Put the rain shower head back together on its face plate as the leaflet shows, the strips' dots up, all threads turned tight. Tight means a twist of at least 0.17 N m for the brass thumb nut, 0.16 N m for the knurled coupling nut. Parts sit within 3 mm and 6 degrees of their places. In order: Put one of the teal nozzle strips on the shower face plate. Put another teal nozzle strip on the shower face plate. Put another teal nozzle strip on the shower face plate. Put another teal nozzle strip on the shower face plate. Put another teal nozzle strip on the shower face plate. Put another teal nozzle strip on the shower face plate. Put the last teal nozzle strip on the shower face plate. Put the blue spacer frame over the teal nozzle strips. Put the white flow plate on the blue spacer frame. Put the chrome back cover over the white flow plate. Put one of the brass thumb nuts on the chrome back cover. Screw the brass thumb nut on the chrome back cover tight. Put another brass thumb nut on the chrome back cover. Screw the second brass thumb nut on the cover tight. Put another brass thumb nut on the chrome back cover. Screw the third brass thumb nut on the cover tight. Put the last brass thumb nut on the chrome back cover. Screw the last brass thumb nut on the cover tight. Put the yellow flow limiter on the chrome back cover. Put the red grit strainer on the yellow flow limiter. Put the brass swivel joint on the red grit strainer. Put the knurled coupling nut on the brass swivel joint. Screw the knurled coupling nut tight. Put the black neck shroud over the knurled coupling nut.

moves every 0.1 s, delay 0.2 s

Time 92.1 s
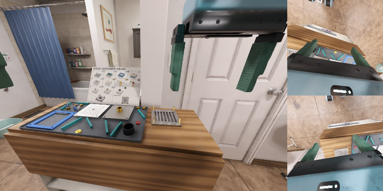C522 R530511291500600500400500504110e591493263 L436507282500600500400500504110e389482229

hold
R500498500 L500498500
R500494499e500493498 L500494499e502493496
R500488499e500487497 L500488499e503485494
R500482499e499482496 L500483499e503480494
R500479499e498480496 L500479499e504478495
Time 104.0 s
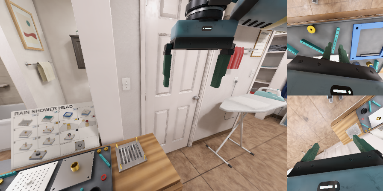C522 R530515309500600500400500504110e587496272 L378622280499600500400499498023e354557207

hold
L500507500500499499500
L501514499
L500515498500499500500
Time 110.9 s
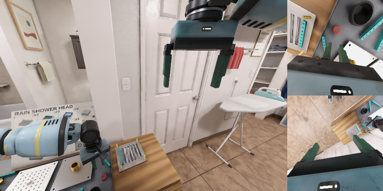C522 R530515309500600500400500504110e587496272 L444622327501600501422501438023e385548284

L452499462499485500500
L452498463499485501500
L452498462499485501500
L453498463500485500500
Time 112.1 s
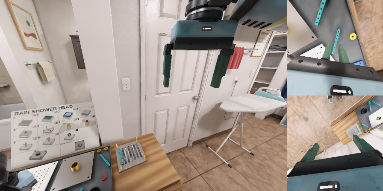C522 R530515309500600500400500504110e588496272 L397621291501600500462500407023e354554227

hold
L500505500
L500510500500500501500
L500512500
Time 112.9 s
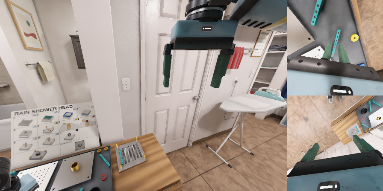C522 R530515309500600500400500504110e587496272 L396627290500600500463500407023e354554228

L500501500
L500500500500500500477
hold
hold
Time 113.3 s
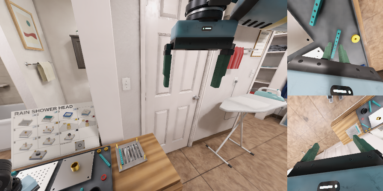C522 R530515309500600500400500504110e587496272 L396629290500600500463500407023e354554228

hold
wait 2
L500490500
L502479501
L508469506500501500500
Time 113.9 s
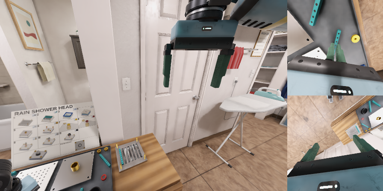C522 R530515309500600500400500504110e587496272 L396629290500600500463500407008e354554228

L516466513500504500500
L531477524499509500500
L544491533499513500500e514486560
L549499538500514500500e521484565
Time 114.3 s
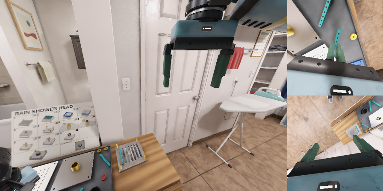C522 R530515309500600500400500504110e588496272 L399619292500600501462501408008e354553231

L550500538501514500500
L550501536500514500500
L550500537500514499500
L550500538501515499500e538494549
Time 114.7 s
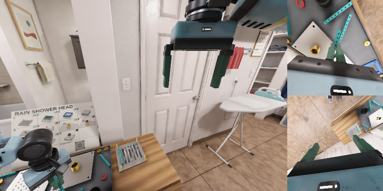C522 R530515309500600500400500504110e588496272 L420615308499600500443499418008e363547258

L550501537501515500500e543495546
L550499538500514500500e546498542
L550499537500514499500e548501537
L549501537501514500500e550503533
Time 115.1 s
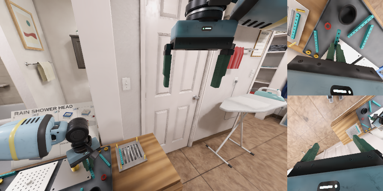C522 R530515309500600500400500504110e587496272 L439615322500600500428499431008e380545280

L547501537501514500500e551505528
L543500533501512500500e548505522
L536500528501510499500e542504516
L526503520500507500500
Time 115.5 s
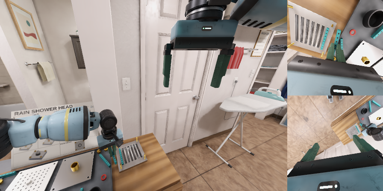C522 R530515309500600500400500504110e587496272 L464615340499600499414499450008e403546295

L516503513501505500500
L508504507501503500500
L503504504
hold
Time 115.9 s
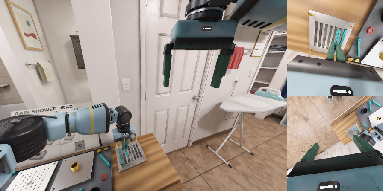C522 R530515309500600500400500504110e587496272 L476616349500600499408499460008e418548300

L500501500
hold
hold
L500509500
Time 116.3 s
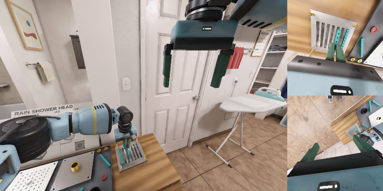C522 R530515309500600500400500504110e587496272 L477617350500600500408500461008e419549301

L500518500500501500500
L500521500
L500519500
L500515499
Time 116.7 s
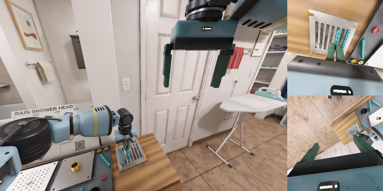C522 R530515309500600500400500504110e588496272 L477621350500600500408500462008e420551301

L499512499
L499508500
L500506500
L500504500
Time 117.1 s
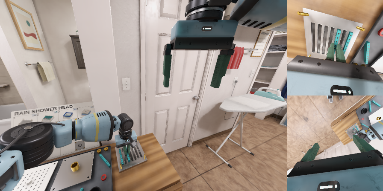C522 R530515309500600500400500504110e588496272 L477627350500600500407500462008e420555301

hold
hold
L500501500500500500510
L500501500500500500508
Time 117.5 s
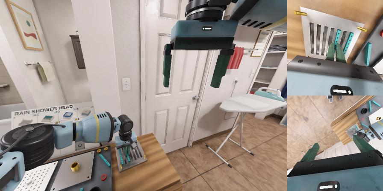C522 R530515309500600500400500504110e587496272 L477629350500600500408500462008e420556301

hold
hold
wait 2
L499491500
L496484499500499500507
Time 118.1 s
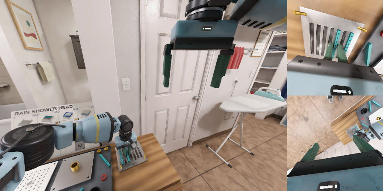C522 R530515309500600500400500504110e588496272 L477629350500600500408500462016e420556301

L484483494500492500500e482485496
L470487488500485500500
L458490485500479500500
L452494483500477500500
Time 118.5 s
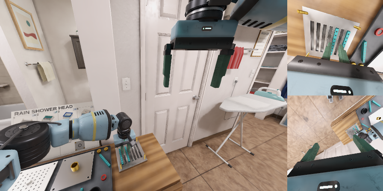C522 R530515309500600500400500504110e587496272 L474624349500600500409500457023e416552300

L457496484500480500500
L466497487499485500500e470494484
L476499492499489500500
L485502495500491500500
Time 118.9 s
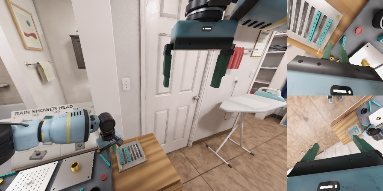C522 R530515309500600500400500504110e588496272 L456621342500600501427500432023e398549293

L492503497500495500500
L496504499500498500500
hold
L500501500
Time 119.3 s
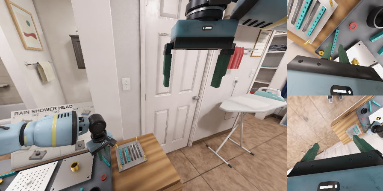C522 R530515309500600500400500504110e587496272 L448621339500600500437500423023e392548289

hold
hold
L500505501
L500510503
L500512503499500500500
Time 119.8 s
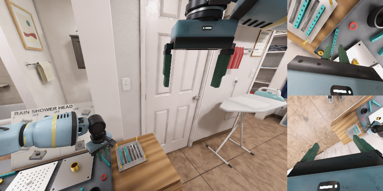C522 R530515309500600500400500504110e587496272 L448622339500600500437500422023e391549289

L500511502
L500509501
L500507500
L500504500
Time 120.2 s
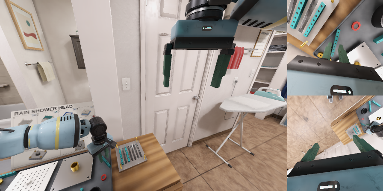C522 R530515309500600500400500504110e587496272 L448626340500600500437500422023e393551290

hold
hold
L500500500500500500477
hold
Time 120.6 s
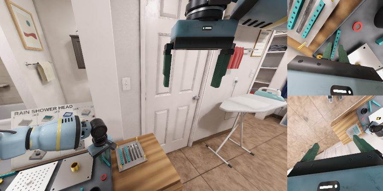C522 R530515309500600500400500504110e587496272 L448628340500600500437500422023e393552290

hold
hold
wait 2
L500490500
L504480501500501500500
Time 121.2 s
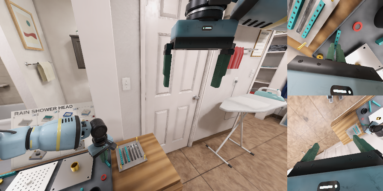C522 R530515309500600500400500504110e587496272 L448628340500600499437500422008e393552290

L520476507500507500500e515486508
L537479512500514500500
L551483518500519501500
L557490519500521501500
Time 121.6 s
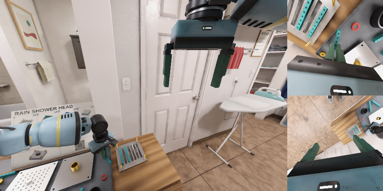C522 R530515309500600500400500504110e588496272 L451622342500600500434500425008e395549291

L555492519501520500500
L547494516501517500500e547500512
L534496511500513500500e537499508
L523499508500509500500
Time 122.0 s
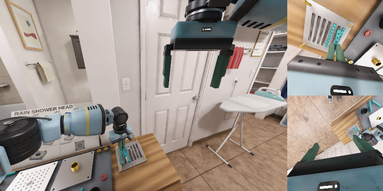C522 R530515309500600500400500504110e587496272 L471617348499600499417499445008e416549300

L512502505501505499500
L506503502501503500500
L501503500500501500500
L501502500
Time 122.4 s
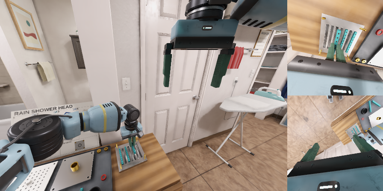C522 R530515309500600500400500504110e587496272 L485615353499600500408499461008e428549302

hold
L500500500
L499501500
L500509500
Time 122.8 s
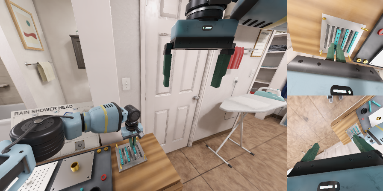C522 R530515309500600500400500504110e587496272 L486616353499600500408499462008e429550302

L500518500
L500521499
L500518500
L500515500
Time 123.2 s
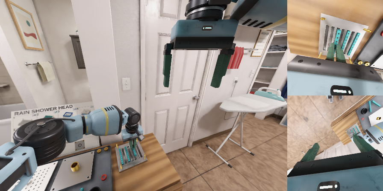C522 R530515309500600500400500504110e587496272 L486620353499600500408499462008e429552302

L500512500
L500509500
L500506500
L500503500
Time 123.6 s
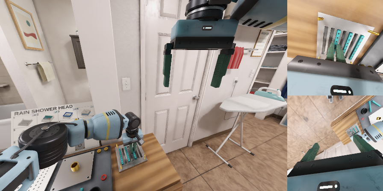C522 R530515309500600500400500504110e587496272 L486627353499600500408499462008e430556302

hold
hold
L499501500500500500510
L499500500500500500508
L500500500
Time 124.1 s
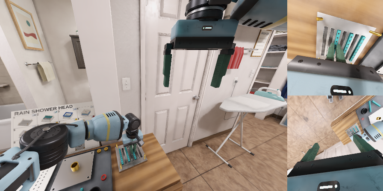C522 R530515309500600500400500504110e587496272 L486628353500600500408500462008e430557302

hold
hold
hold
L500491500
L498481499500500500507e496486500
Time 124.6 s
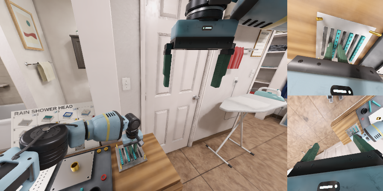C522 R530515309500600500400500504110e587496272 L486629353500600500408500462016e430557302

L490474492500498500500
L481474482500495500500
L468483470500492500500
L459493462499490500500
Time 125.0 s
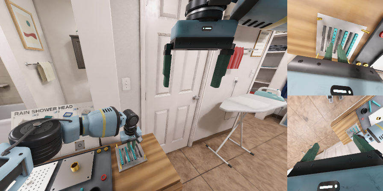C522 R530515309500600500400500504110e587496272 L483620350499600500409500460016e426552302

L456499458499489500500e443491479
L456500458499489500500e447492476
L456501458499490500500e449495472
L455501458499490500500e449498467
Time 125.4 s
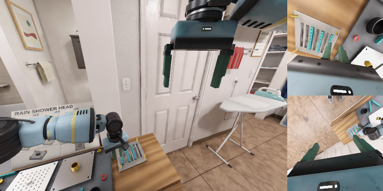C522 R530515309500600500400500504110e588496272 L466617334499600500415500447023e404547296

L455500458499489500500e451499463
L455500457499489500500e454500459
L456500458499489500500e458502456
L457500460500490500500e461504452
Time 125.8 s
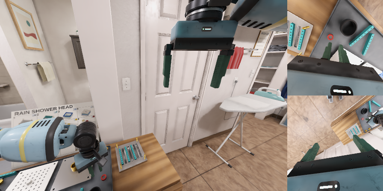C522 R530515309500600500400500504110e588496272 L446617316500600500425500434023e382545282

L462503463500491500500
L469504470499492501500
L478507480499495501500
L487510489499497500500
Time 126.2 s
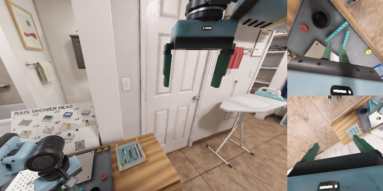C522 R530515309500600500400500504110e588496272 L429617300500600501435501424023e365547261

L495509495
L498506498
hold
L500501500
